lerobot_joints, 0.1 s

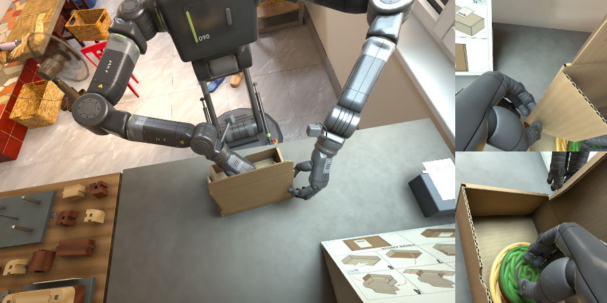R joints 82 33 -101 100 56 -43 37, 489 -31 55, -1 0 -100, 70 71 0, 24, tips 15 28 124, 22 68 125, 4 67 125, -13 68 122, -27 70 109. L joints 96 39 -118 87 105 -17 57, 574 88 116, -14 -71 -69, -98 0 20, 15, tips 15 -36 121, 21 -64 124, 4 -67 124, -13 -67 121, -28 -68 110. Torso joints 273. Base. Camera 798 -29 802, -49 -5 -87, 21 96 -17
{"right_j1.pos": 82.3, "right_j2.pos": 32.6, "right_j3.pos": -101.1, "right_j4.pos": 100.1, "right_j5.pos": 55.9, "right_j6.pos": -43.0, "right_j7.pos": 36.6, "right_grip.pos": 25, "right_thumb_x.pos": 14.5, "right_thumb_y.pos": 28.5, "right_thumb_z.pos": 124.1, "right_index_x.pos": 21.5, "right_index_y.pos": 67.7, "right_index_z.pos": 125.4, "right_middle_x.pos": 3.9, "right_middle_y.pos": 67.3, "right_middle_z.pos": 125.3, "right_ring_x.pos": -12.7, "right_ring_y.pos": 68.1, "right_ring_z.pos": 121.8, "right_little_x.pos": -27.2, "right_little_y.pos": 70.0, "right_little_z.pos": 109.0, "left_j1.pos": 96.0, "left_j2.pos": 39.4, "left_j3.pos": -118.1, "left_j4.pos": 86.6, "left_j5.pos": 104.9, "left_j6.pos": -16.7, "left_j7.pos": 56.6, "left_grip.pos": 15, "left_thumb_x.pos": 15.2, "left_thumb_y.pos": -35.8, "left_thumb_z.pos": 121.2, "left_index_x.pos": 20.5, "left_index_y.pos": -64.0, "left_index_z.pos": 124.0, "left_middle_x.pos": 4.0, "left_middle_y.pos": -66.8, "left_middle_z.pos": 124.0, "left_ring_x.pos": -13.0, "left_ring_y.pos": -67.4, "left_ring_z.pos": 121.3, "left_little_x.pos": -27.6, "left_little_y.pos": -67.6, "left_little_z.pos": 109.6, "t1.pos": 273.4, "forward.pos": 0.0, "left.pos": 0.0, "turn_left.pos": 0.0}

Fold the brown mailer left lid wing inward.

{"right_j1.pos": 82.8, "right_j2.pos": 32.9, "right_j3.pos": -100.8, "right_j4.pos": 100.7, "right_j5.pos": 56.3, "right_j6.pos": -43.4, "right_j7.pos": 36.5, "right_grip.pos": 27, "right_thumb_x.pos": 14.4, "right_thumb_y.pos": 27.3, "right_thumb_z.pos": 124.0, "right_index_x.pos": 21.5, "right_index_y.pos": 67.5, "right_index_z.pos": 125.3, "right_middle_x.pos": 3.9, "right_middle_y.pos": 67.5, "right_middle_z.pos": 125.3, "right_ring_x.pos": -12.8, "right_ring_y.pos": 68.0, "right_ring_z.pos": 121.8, "right_little_x.pos": -27.2, "right_little_y.pos": 69.9, "right_little_z.pos": 108.9, "left_j1.pos": 93.0, "left_j2.pos": 43.5, "left_j3.pos": -113.5, "left_j4.pos": 86.1, "left_j5.pos": 108.3, "left_j6.pos": -19.9, "left_j7.pos": 48.9, "left_grip.pos": 42, "left_thumb_x.pos": 15.2, "left_thumb_y.pos": -19.0, "left_thumb_z.pos": 123.8, "left_index_x.pos": 20.5, "left_index_y.pos": -76.3, "left_index_z.pos": 125.0, "left_middle_x.pos": 4.0, "left_middle_y.pos": -77.0, "left_middle_z.pos": 125.0, "left_ring_x.pos": -13.0, "left_ring_y.pos": -77.2, "left_ring_z.pos": 121.6, "left_little_x.pos": -27.6, "left_little_y.pos": -79.1, "left_little_z.pos": 109.6, "t1.pos": 273.6, "forward.pos": 0.0, "left.pos": 0.2, "turn_left.pos": 0.0}
